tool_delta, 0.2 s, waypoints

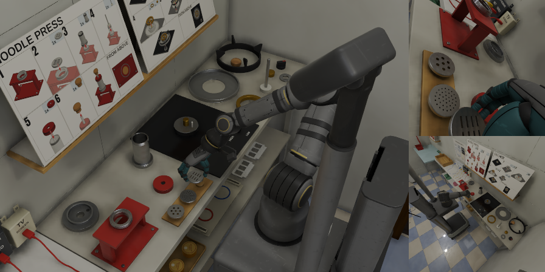R -29 1123 1009, 0 100 0, -97 0 -25, 47, tips 13 8 105, 18 68 105, 3 68 105. Base. Camera 1186, 0 69 73, 100 0 0

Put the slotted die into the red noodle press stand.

R523539459500500500485t500514499i499490499m501495499 B500500500
